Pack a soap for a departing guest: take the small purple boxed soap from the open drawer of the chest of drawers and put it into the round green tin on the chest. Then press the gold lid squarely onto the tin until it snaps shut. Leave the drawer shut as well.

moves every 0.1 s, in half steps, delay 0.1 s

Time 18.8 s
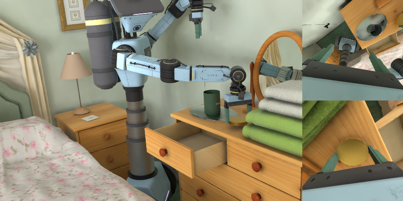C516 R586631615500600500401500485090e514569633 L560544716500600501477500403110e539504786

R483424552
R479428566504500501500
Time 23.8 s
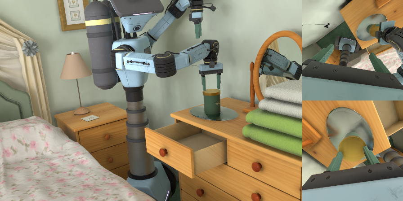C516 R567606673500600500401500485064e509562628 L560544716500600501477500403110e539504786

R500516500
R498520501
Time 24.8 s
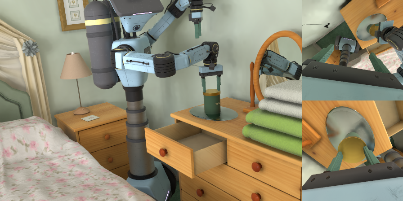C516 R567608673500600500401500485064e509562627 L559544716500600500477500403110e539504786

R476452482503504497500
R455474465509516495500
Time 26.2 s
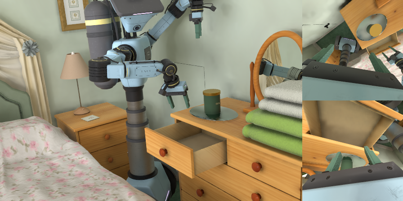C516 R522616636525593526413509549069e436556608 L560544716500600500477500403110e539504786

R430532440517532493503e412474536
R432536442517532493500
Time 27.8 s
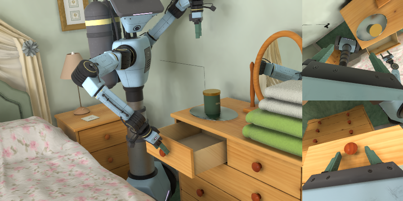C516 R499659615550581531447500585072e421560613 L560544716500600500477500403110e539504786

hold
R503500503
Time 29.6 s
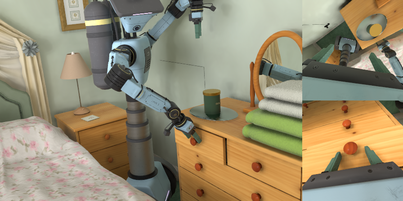C516 R540659641548582530447500585072e458567607 L559543716500600501477501403110e539504786

R526496518
R523496517
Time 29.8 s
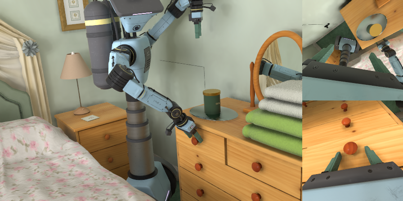C516 R541659642548582530447500585072e460567607 L559543716500600501477501403110e539504786

R521496517
R521496515
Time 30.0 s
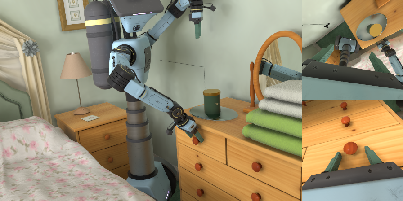C516 R542659642548582530447500585072e461567607 L559544716500600501477501403110e539504786

R521496515
R523496517
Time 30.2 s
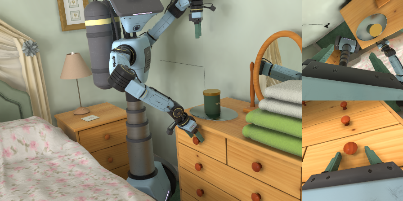C516 R543659643548582530447500585072e461567607 L559543716500600501477501403110e539504786

hold
hold
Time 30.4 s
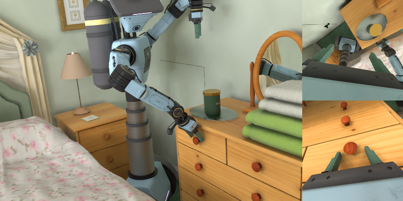C516 R543659643548582530447500585072e461567607 L559543716500600501477501403110e539504786

R506496509
R491494496503500495503
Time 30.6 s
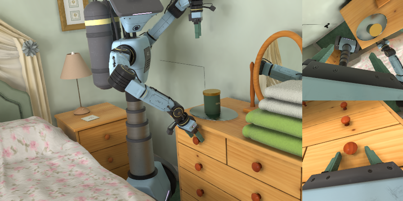C516 R543659643548583530447500585072e461567607 L559543716500600501477501403110e539504786

R466488482
R445486467501500498503
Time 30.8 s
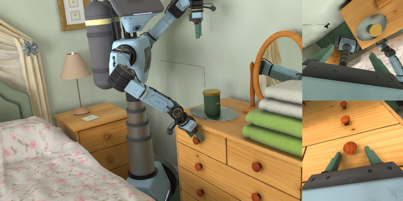C516 R542658642549582531447500585074e460567607 L560544716500600501477500403110e539504786

R443478464
R450468468
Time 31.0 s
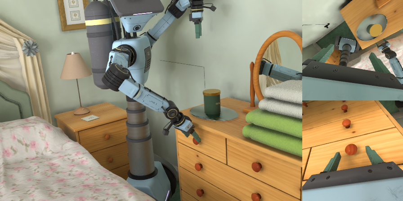C516 R536657639550581531447500585077e453566607 L559543716500600500477500403110e539504786

R460462476
R468462482500500500503
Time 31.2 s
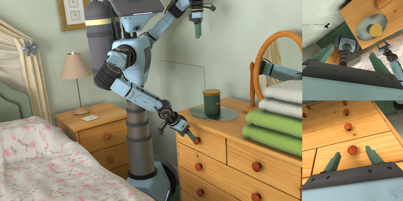C516 R532654636550581531447500585077e445564607 L560544716500600501477500403110e539504786

R475468484
R482476488
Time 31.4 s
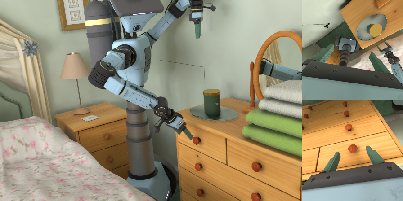C516 R527649633550581531447500585080e439562608 L560544716500600501477500403110e539504786

R492486494
hold
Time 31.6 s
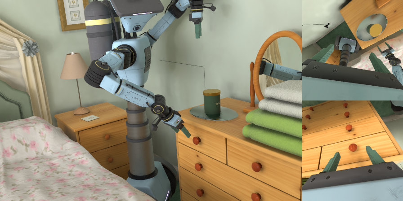C516 R525646632550581531447500585080e435561609 L560544716500600501477500403110e539504786

R500500500
hold
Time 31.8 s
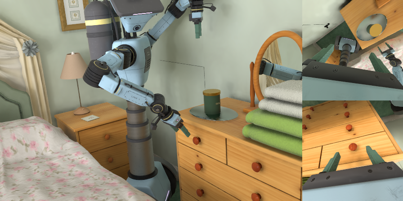C516 R524646631550581531447500585080e434561609 L560544716500600501477500403110e539504786

hold
hold
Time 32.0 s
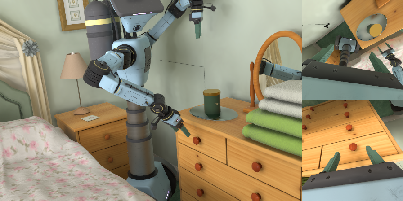C516 R524646632550581531447500585080e434561609 L560544716500600501477500403110e539504786

hold
hold
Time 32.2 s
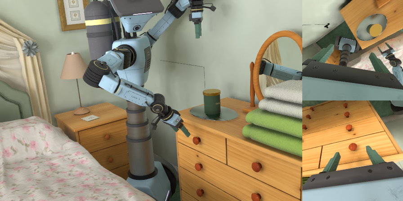C516 R524646632550581531447500585080e434561609 L560544716500600501477500403110e539504786

hold
hold
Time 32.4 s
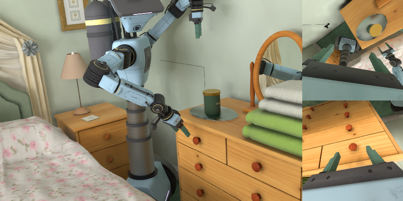C516 R524646632550581531447500585080e434561609 L560544716500600501477500403110e539504786

hold
hold
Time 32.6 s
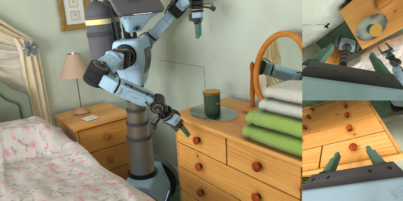C516 R524646632550581531447500585080e434561609 L560544716500600500477500403110e539504786

hold
hold
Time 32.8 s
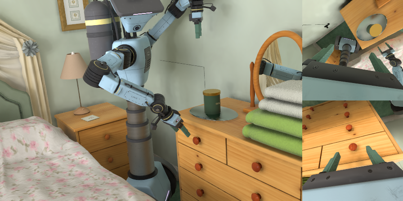C516 R524646632550581531447500585080e434561609 L560544716500600501477500403110e539504786

hold
hold
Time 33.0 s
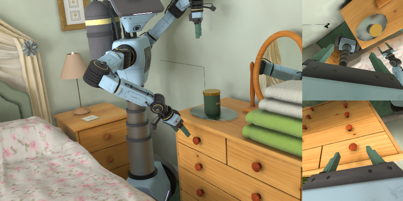C516 R524646632550581531447500585080e434561609 L560544716500600500477500403110e539504786

hold
hold
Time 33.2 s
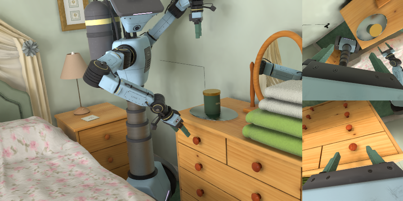C516 R524646632550581531447500585080e434561609 L560544716500600501477500403110e539504786

done
